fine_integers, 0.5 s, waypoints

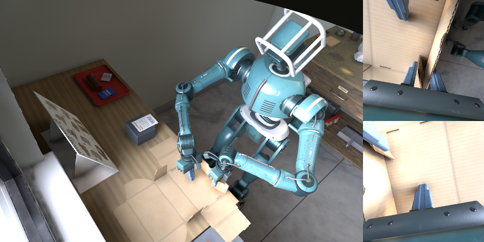R 522 41 867, 0 34 -94, 100 1 0, 0. L 456 138 902, -1 0 -100, -100 -1 1, 28. Base. Camera 1053 438 1957, -48 -47 -74, -77 62 11
52240,4094,86737,-20244,-20344,-3574,0,45624,13775,90232,22359,-22042,-127,2837,0,0,0

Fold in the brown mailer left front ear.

52060,4086,85618,-20255,-20435,-3325,0,48239,15614,96545,25644,-18177,171,2768,-8,-24,0
